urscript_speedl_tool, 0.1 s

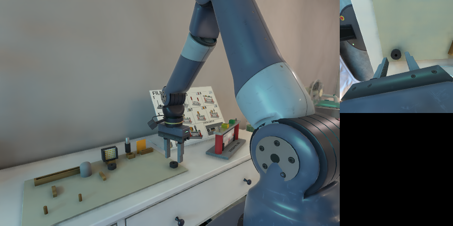R 12 301 640, 0 100 0, -76 0 65, 48. Base. Camera 1263, 0 21 98, 100 1 0

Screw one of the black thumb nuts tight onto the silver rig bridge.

speedl(in_tool([0.006, -0.002, 0.022, -0.04, 0.00, 0.00]), a=5)
rq_move(143)
set_base([0.000, 0.000, 0.00])
